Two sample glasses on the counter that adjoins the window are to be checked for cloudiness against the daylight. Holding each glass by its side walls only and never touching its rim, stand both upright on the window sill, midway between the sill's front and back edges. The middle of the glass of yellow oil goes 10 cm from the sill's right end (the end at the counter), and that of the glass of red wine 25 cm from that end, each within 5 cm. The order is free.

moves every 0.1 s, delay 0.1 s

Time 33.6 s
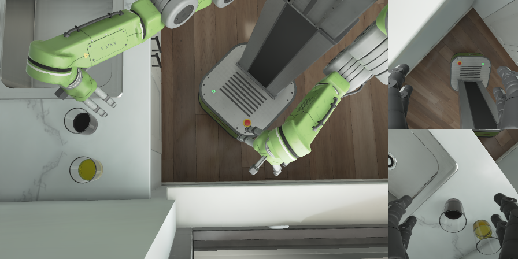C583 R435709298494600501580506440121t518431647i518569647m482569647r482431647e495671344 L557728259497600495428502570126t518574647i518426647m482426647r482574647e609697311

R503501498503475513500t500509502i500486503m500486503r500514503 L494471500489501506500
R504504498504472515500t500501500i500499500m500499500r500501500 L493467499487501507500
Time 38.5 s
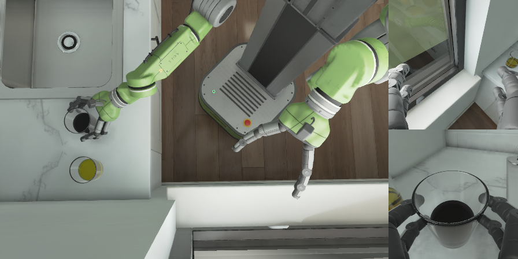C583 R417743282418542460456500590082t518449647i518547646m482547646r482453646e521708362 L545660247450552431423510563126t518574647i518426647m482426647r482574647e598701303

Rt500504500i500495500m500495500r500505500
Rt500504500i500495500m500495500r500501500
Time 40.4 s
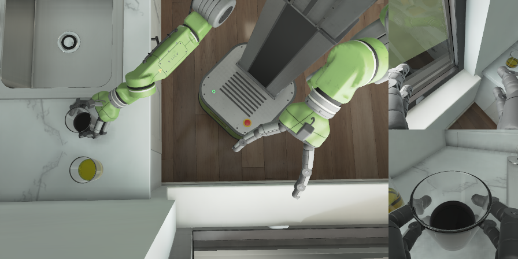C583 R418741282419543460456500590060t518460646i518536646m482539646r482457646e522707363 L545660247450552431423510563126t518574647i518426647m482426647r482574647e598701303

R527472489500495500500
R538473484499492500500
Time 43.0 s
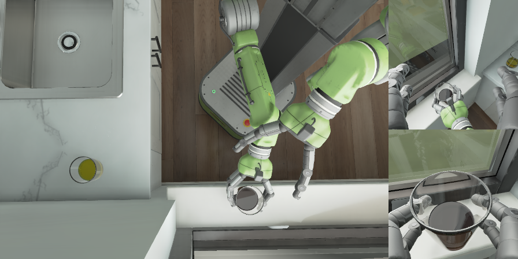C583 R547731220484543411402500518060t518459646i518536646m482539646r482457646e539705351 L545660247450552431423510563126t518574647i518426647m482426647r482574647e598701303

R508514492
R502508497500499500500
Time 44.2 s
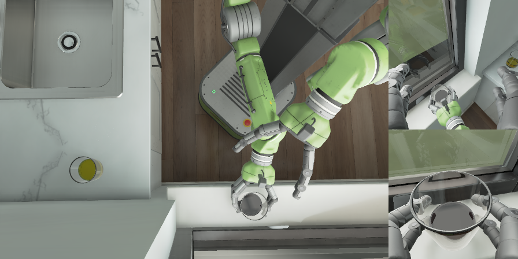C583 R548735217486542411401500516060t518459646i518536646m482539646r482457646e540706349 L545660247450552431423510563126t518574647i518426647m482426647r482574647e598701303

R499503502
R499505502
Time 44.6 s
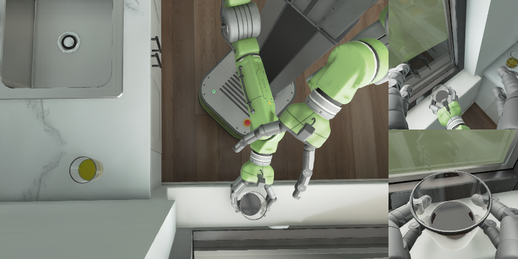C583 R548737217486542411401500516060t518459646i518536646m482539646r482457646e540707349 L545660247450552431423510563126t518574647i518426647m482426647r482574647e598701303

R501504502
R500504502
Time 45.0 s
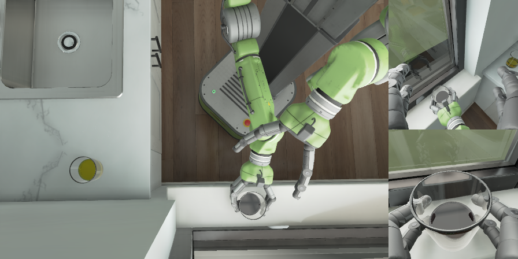C583 R548739217486542410401500516060t518459646i518536646m482539646r482457646e540708349 L545660247450552431423510563126t518574647i518426647m482426647r482574647e598701303

R500507502
R500499502500500500500
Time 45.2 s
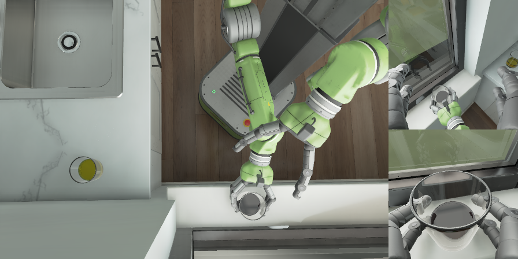C583 R548739217486542410401500516060t519459646i518536646m482539646r482458646e540708348 L545660247450552431423510563126t518574647i518426647m482426647r482574647e598701303

hold
hold
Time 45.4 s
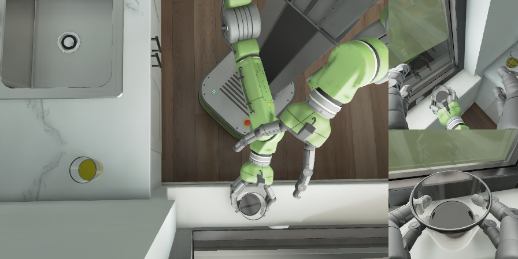C583 R548739217486542411401500516060t519460646i518536646m482539646r482458646e540707348 L545660247450552431423510563126t518574647i518426647m482426647r482574647e598701303

hold
R500499502
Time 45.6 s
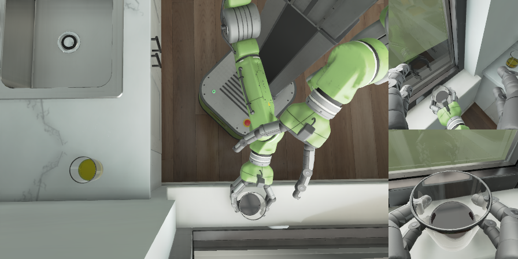C583 R548739217486542410401500516060t519460646i518536646m482539646r482458646e540708348 L545660247450552431423510563126t518574647i518426647m482426647r482574647e598701303

hold
R500500502t500513499i500476494m500475495r500524497
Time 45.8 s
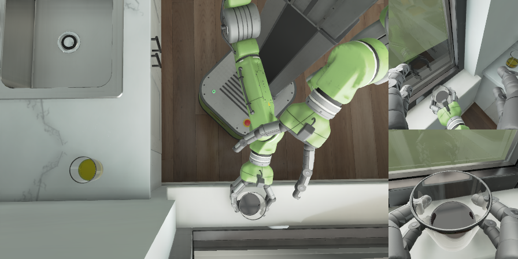C583 R548739217486542411401500516060t519460646i518536646m482539646r482458646e540708348 L545660247450552431423510563126t518574647i518426647m482426647r482574647e598701303

Rt500506500i500489499m500488499r500511500
Rt500499500i500500501m500500501r500500501
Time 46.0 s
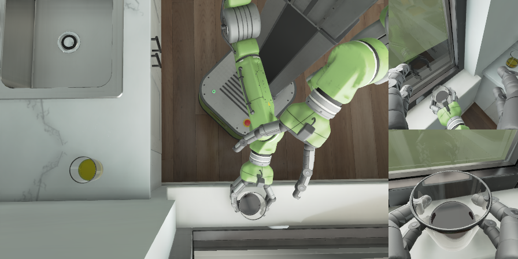C583 R548739217486542410401500516061t519459646i518536646m482539646r482457646e540708348 L545660247450552431423510563126t518574647i518426647m482426647r482574647e598701303

Ri500501500m500501500r500499500
Rt500499500i500501500m500501500r500499500
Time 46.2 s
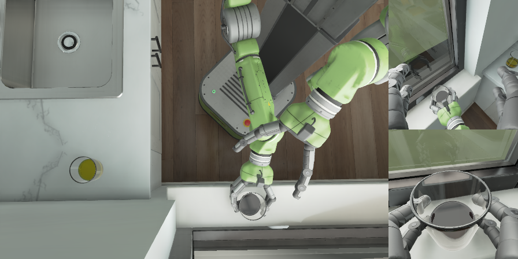C583 R548739217486542411401500516065t519457646i518538647m482540647r482456646e540708348 L545660247450552431423510563126t518574647i518426647m482426647r482574647e598701303

Rt500499500i500502500m500502500r500498500
R500499502t500497500i500503500m500503500r500497500
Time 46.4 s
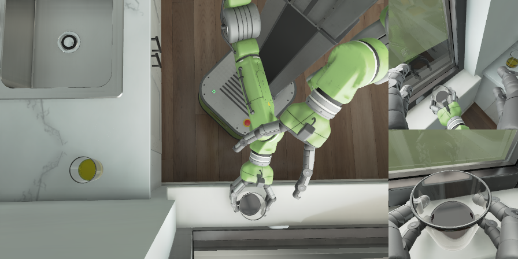C583 R548739217486542410401500516066t519456646i518539647m482541647r482455646e540708348 L545660247450552431423510563126t518574647i518426647m482426647r482574647e598701303

Rt500491500i500514499m500510500r500491500
Rt500487500i500515500m500512500r500490500
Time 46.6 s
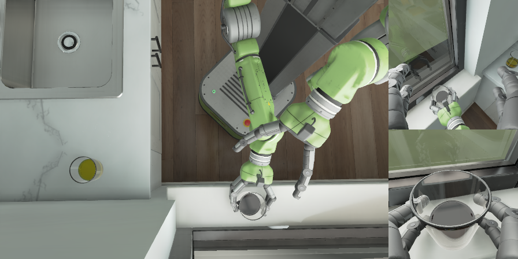C583 R548739218486542410401500516073t519453646i518542647m482544647r482452646e540708349 L545660247450552431423510563126t518574647i518426647m482426647r482574647e598701303

Rt500492500r500494500
Rt500498500i500505500
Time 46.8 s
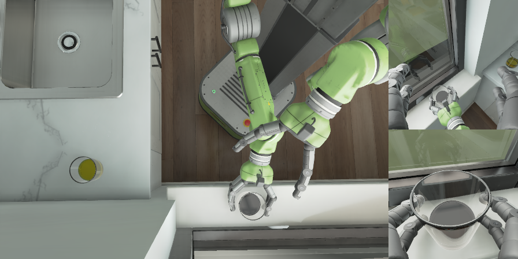C583 R548739218486542410401500516092t519445646i518553647m482552647r482446647e540708349 L545660247450552431423510563126t518574647i518426647m482426647r482574647e598701303

hold
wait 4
R501496507t500497501i500503500m500503500r500498500
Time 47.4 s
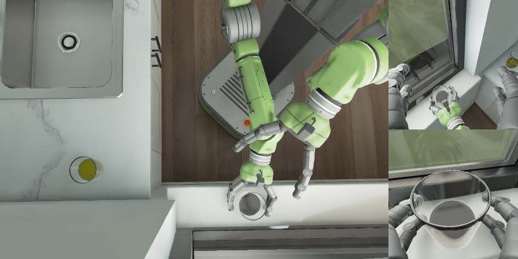C583 R548739217486542410401500516092t519446646i518554647m482554647r482446647e540708349 L545660247450552431423510563126t518574647i518426647m482426647r482574647e598701303

R502493515t500492501i500508500m500508500r500492500
R503489525500499500500t500487500i500513500m500513500r500487500
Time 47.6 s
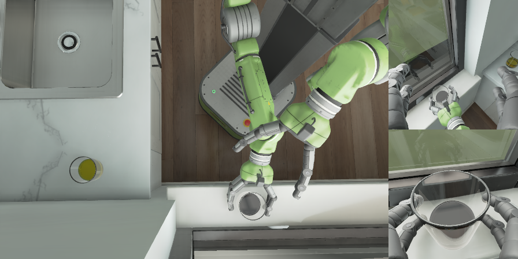C583 R548738219486542410401500516095t519444647i518555647m482555647r482445647e539708351 L545660247450552431423510563126t518574647i518426647m482426647r482574647e598701303

R503486533
R498485542
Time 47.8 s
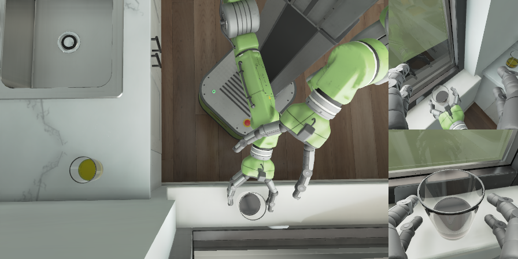C583 R549736225487542410401500515112t519436647i518564647m482564647r482436647e538708358 L545660247450552431423510563126t518574647i518426647m482426647r482574647e598701303

R490486547500501500500t500499500
R476488543500504500500
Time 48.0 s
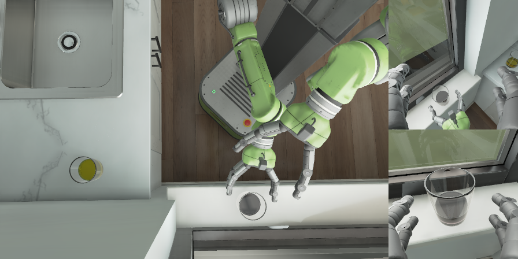C583 R548733234487542410401500515118t519433647i518567647m482567647r482433647e536707367 L545660247450552431423510563126t518574647i518426647m482426647r482574647e598701303

R462491535500508500500
R452493526500511500500
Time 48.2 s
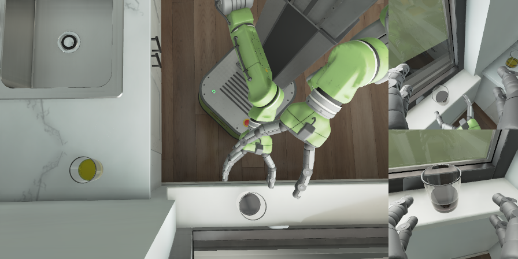C583 R542730243484542411402500518118t519433647i518567647m482567647r482433647e533706375 L545660248450552431423510563126t518574647i518426647m482426647r482574647e598701303

R447495519500512500500
R446495513499513500500
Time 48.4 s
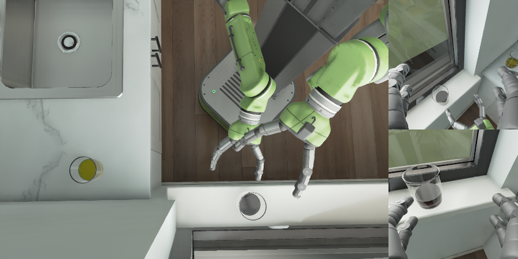C583 R532729248477543413403501526118t519433647i518567647m482567647r482433647e533706379 L545660248450552431423510563126t518574647i518426647m482426647r482574647e598701303

R445496511499514501500
R444497511500514501500
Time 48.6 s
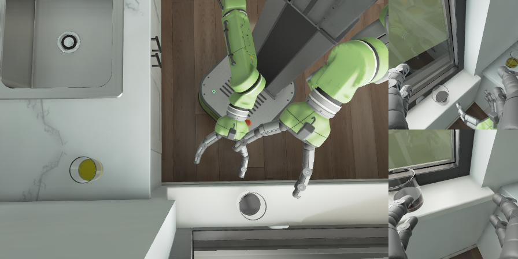C583 R520728250469542415406501534118t519433647i518567647m482567647r482433647e533705381 L545660247450552431423510563126t518574647i518426647m482426647r482574647e598701303

R444496510500513501500
R444496508500513500500
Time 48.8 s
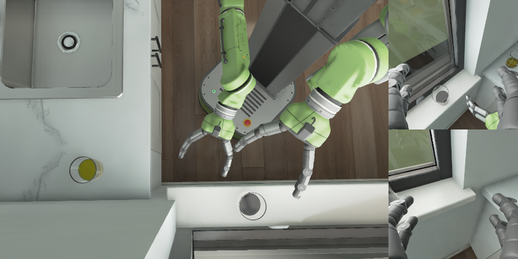C583 R508727253461542418410501543118t519433647i518567647m482567647r482433647e534705381 L545660247450552431423510563126t518574647i518426647m482426647r482574647e598701303

R444497508500514500500
R444497507500514501500
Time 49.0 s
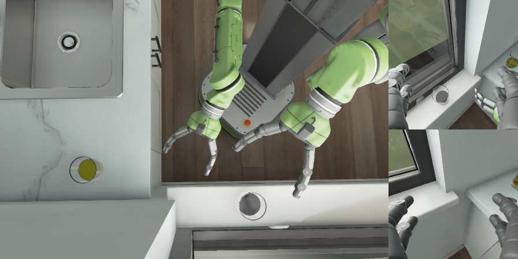C583 R496727254454542422414501551118t519433647i518567647m482567647r482433647e534705379 L545660248450552431423510563126t518574647i518426647m482426647r482574647e598701303

R444498507500513501500
R443498507500512500500
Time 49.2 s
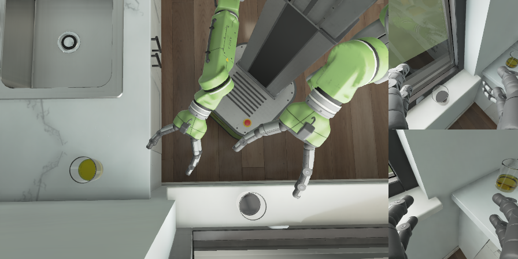C583 R484726256447542426419501559118t519433647i518567647m482567647r482433647e534706376 L545660248450552431423510563126t518574647i518426647m482426647r482574647e598701303

R443498507500512500500
R444497507500512501500
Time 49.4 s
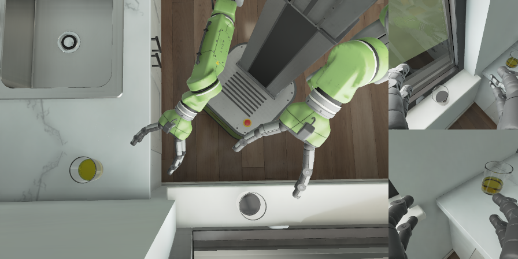C583 R472726257441542431424501565118t519433647i518567647m482567647r482433647e532706372 L545660247450552431423510563126t518574647i518426647m482426647r482574647e598701303

R446497507500511501500
R451497506500510500500
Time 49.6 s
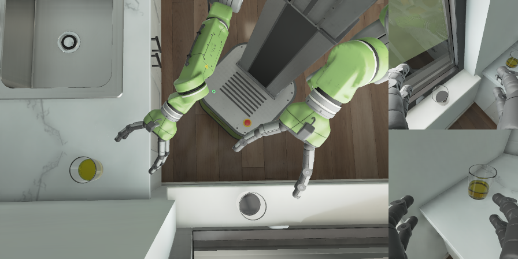C583 R460726259436542436430501571118t519433647i518567647m482567647r482433647e530706368 L545660247450552431423510563126t518574647i518426647m482426647r482574647e598701303

R459498505500508500500
R470499504501506500500
